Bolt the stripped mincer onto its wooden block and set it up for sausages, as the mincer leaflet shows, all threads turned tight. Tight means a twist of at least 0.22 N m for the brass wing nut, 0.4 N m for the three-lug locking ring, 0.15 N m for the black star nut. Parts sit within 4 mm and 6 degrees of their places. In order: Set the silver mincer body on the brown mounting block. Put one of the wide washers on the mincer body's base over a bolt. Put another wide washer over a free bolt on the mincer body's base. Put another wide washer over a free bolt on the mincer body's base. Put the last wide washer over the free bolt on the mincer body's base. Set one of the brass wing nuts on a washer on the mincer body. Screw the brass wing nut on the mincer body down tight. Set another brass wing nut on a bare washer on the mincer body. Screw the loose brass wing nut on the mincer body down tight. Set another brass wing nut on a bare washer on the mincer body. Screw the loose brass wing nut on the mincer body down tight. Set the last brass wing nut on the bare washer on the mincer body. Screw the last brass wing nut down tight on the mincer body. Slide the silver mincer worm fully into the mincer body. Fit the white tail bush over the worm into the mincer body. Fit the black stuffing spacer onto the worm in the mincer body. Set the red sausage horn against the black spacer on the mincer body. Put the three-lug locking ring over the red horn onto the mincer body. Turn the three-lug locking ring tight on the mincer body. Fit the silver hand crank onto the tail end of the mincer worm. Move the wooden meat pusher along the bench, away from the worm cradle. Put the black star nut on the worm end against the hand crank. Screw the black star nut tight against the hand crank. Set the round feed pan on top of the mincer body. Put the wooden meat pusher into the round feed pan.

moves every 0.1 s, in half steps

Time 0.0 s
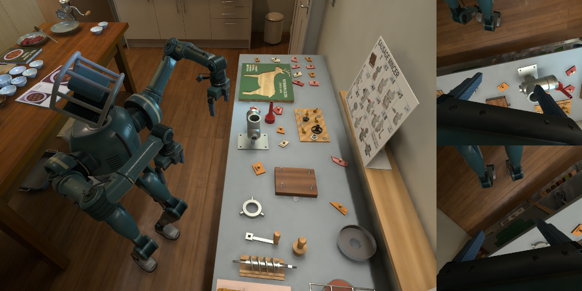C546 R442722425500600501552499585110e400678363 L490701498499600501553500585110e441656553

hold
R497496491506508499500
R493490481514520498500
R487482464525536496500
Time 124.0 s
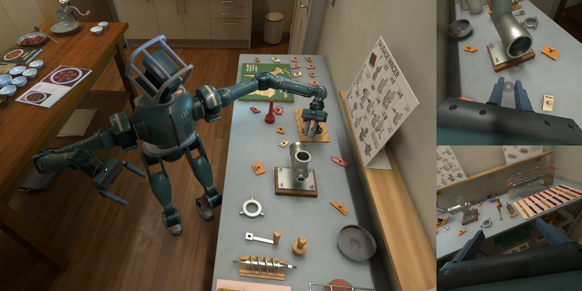C546 R418696387586539468465500406110e312710434 L598749489470569434424525560023e549712563

L507562414510510516500
L503538399506500527500
L500520403504494531500
L499512413500492530500
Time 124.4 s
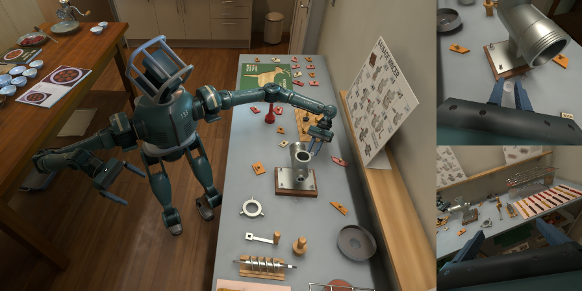C546 R419696387586539468465500406110e312710434 L599758470457566439423509564023e557716540

L499514437499494522500
L500516462500496514500
L501510482
hold
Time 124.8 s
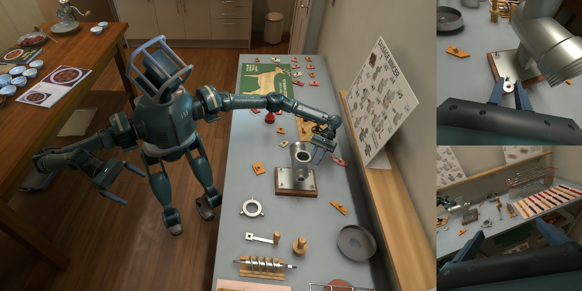C546 R419696387586539468465500406110e312710434 L598761460451560437421500561023e558720528

hold
hold
hold
L492500489
L485502480
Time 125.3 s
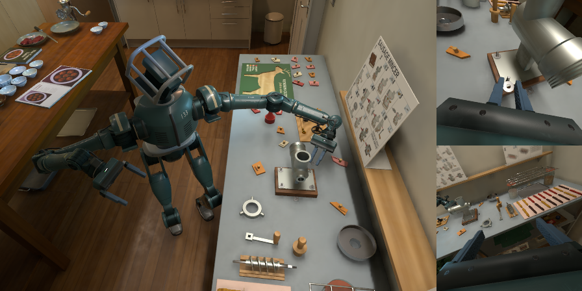C546 R419696387586539468465500406110e312710434 L598761459451560437421500561023e558720529

L482504473
L482506473
L487512480
L493516491
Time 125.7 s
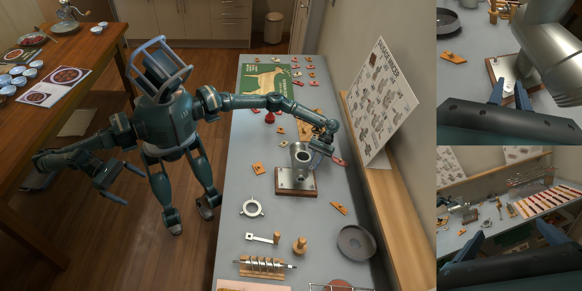C546 R418696387586539468465500406110e312710434 L594763454451560437421500561023e558720529

L498516498
L500512500
L500508500e500498498
Le503494496
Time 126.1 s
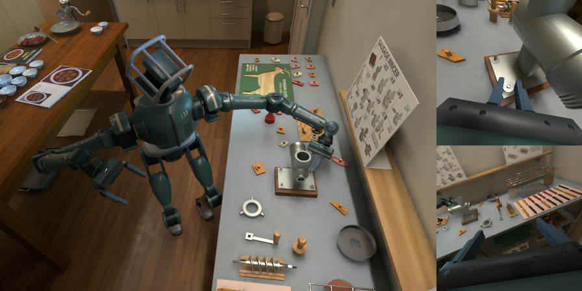C546 R419696387586539468465500406110e312710434 L594765454451560437421500561023e558721529

hold
hold
hold
L500510500
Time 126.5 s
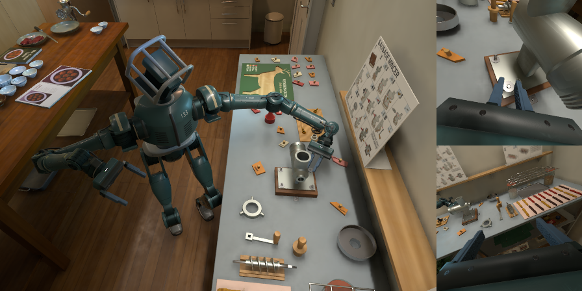C546 R419696387586539468465500406110e312710434 L594765454451560437421500561023e558720529

L500520500500500500510
L500516500
L500506500
hold
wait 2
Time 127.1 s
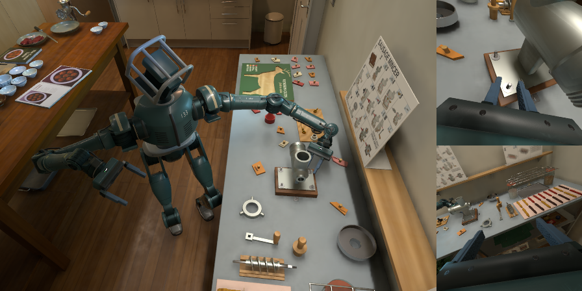C546 R418696387586539468465500406110e312710434 L594768454451560437421500561033e558721528

L507480505500498500500
L514460512504492499500
L523452511515480492500
L527454506526466488500
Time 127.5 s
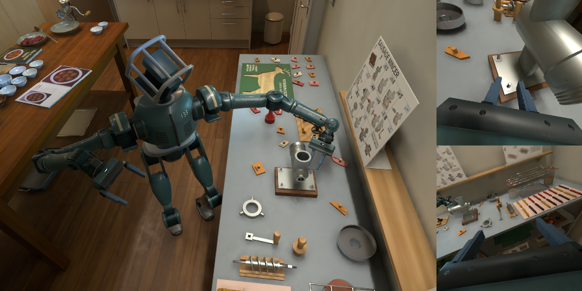C546 R419696387586539468465500406110e312710434 L597762455457564437417499556033e558718532

L526450502528456486500
L520444501526452488500
L514434500520454491500
L510430499515458494500
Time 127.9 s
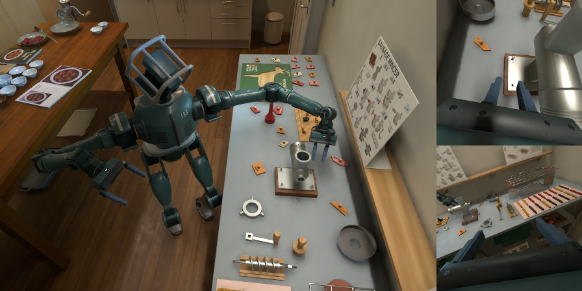C546 R418696387586539468465500406110e312710434 L601750456484579440403499526033e557713541

L506442499510466498500
L502460500506476499500
L502480500502486500500
hold
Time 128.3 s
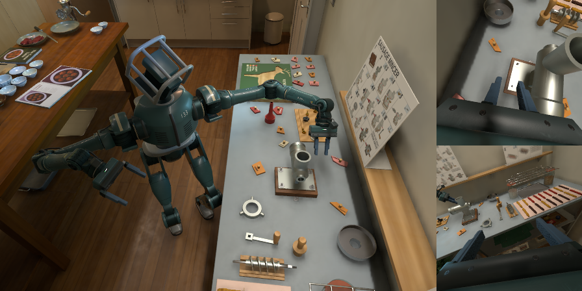C546 R418696387586539468465500406110e312710434 L602740456496582442400500507033e556711543

L500500500500500500500
L498500500
hold
B500500501
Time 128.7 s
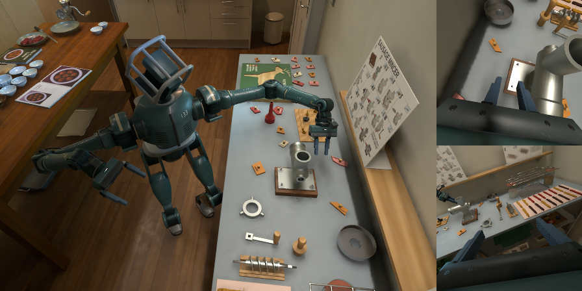C546 R418696387586539468465500406110e312710434 L602740456496582442400500507033e556711543

B493505511
B483512528
B474518541
B473519542
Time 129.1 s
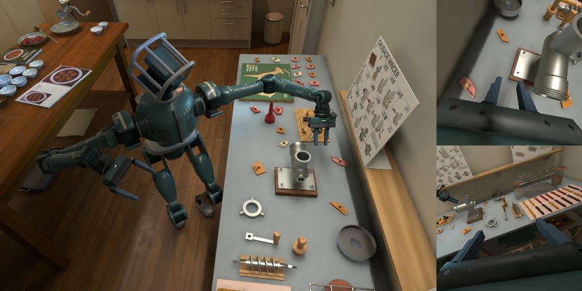C546 R428696394588539474472500404110e318710434 L607740475500582442400500500033e555711560

B481514530
B491507515
B492507514
B485513527
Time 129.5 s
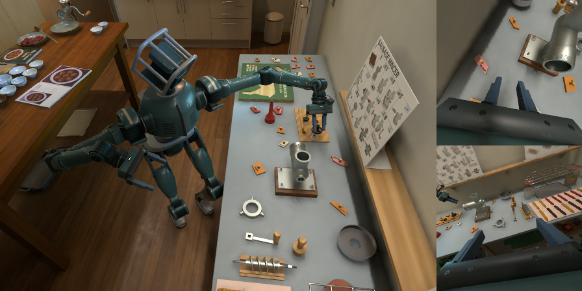C546 R438696402590539480478501402110e325710435 L610740495504582443400500493033e553711576

B477520539
B476521539
B483515527
hold
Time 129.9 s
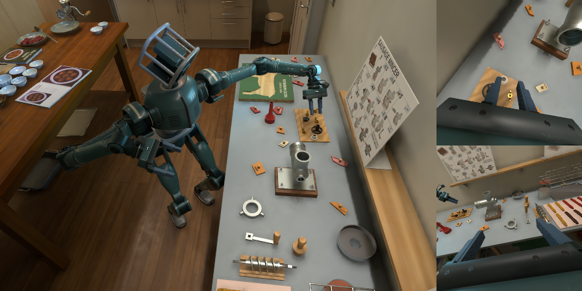C546 R452696417591539489488500401110e337710436 L614740527510581443402500483033e548711601

hold
hold
hold
hold
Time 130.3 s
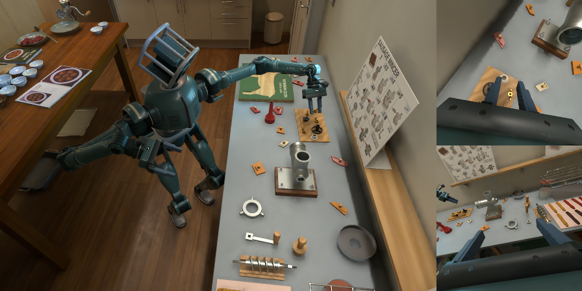C546 R452696416591539489488500401110e337710436 L614740526510582443401500483033e548711600

hold
hold
hold
L508512513
L516528527
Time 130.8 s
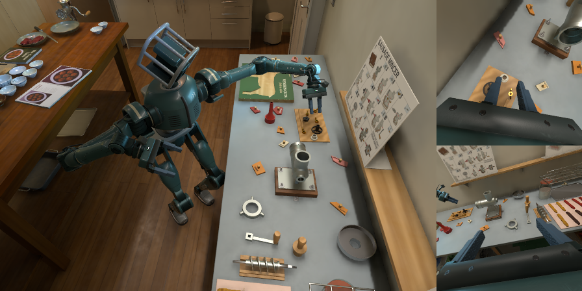C546 R452696416591539489488500401110e337710436 L614741527510582443401500483033e548711601

L528546545
L536558556
L539566564
L541566565
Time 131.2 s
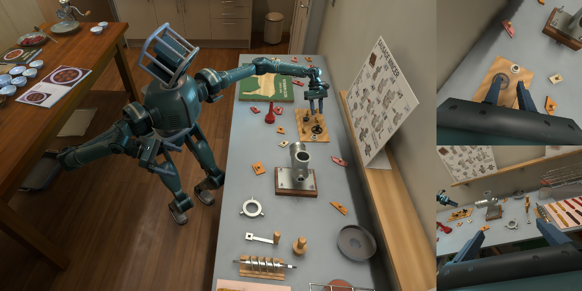C546 R452696416591539489488500401110e337710436 L621753538510582443401500483033e548713602

L538560560
L531550549
L525540538
L516526527
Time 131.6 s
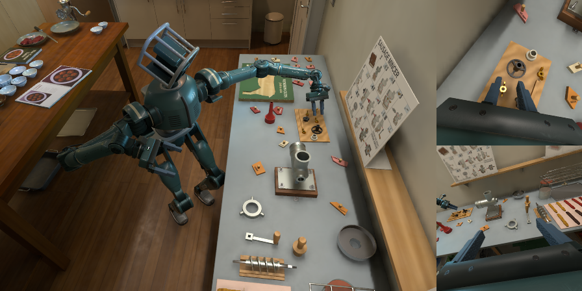C546 R452696416591539489488500401110e337710436 L628764549510582443401500483033e550715598

L508514513
hold
hold
L500500500
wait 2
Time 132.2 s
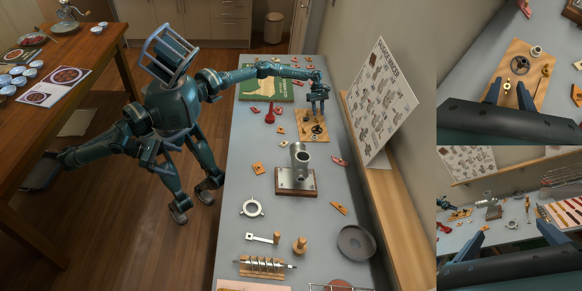C546 R452696416591539489488500401110e337710436 L629765551510582443401500483033e550715597

L500522500
L500546498500502500500
L501554496
L503546496500502500500
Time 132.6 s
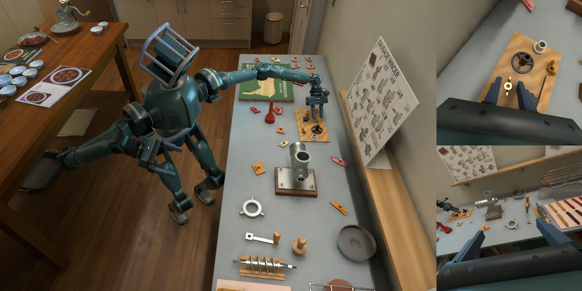C546 R452696416591539489488500401110e337710436 L629773551509582443401500484033e551718596

L500528500
hold
hold
hold
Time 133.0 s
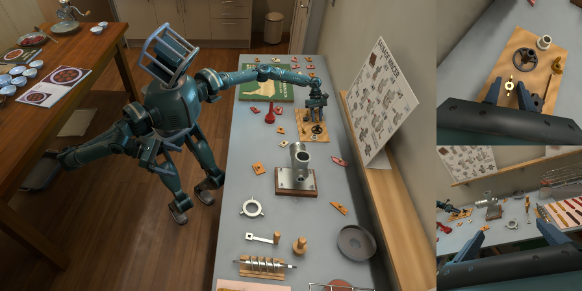C546 R452696416591539489488500401110e337710436 L629777551509582443401500484033e551719595

L500500500502500500477
hold
L500500498
hold
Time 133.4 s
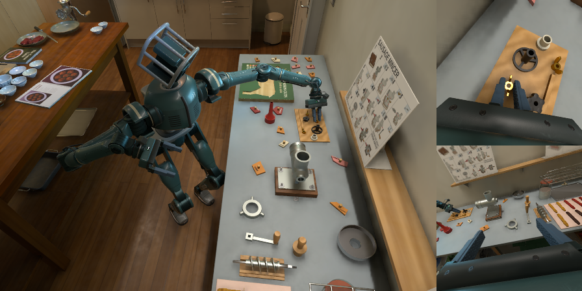C546 R452696416591539489488500401110e337710436 L629776551509582444401500484017e551719594

hold
hold
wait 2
L496476499
L489454494500498500500
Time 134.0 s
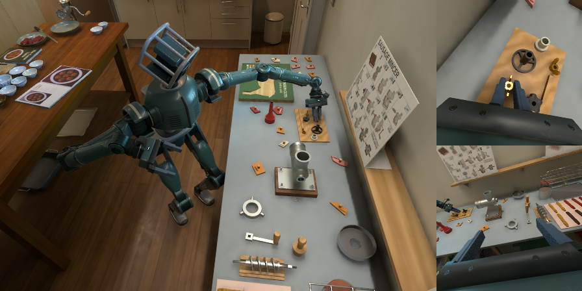C546 R452696416591539489488500401110e337710436 L629773550509582444401500484017e551718595

L466446485500492502500
L443452473501486504500
L422456466501482504500
L407460458501480504500
